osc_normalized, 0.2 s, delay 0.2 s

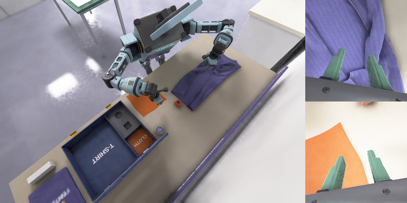R 543 -238 913, -1 25 -97, 100 3 0, 41. L 445 248 908, -7 -16 -98, -93 36 1, 41. Base. Camera 974 -438 1850, -43 15 -89, 44 90 -6

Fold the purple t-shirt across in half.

[0.000, 0.000, 0.000, 0.000, 0.000, 0.000, 0.25, 0.000, 0.000, 0.000, 0.000, 0.000, 0.000, 0.26, -0.019, -0.050, -0.080]
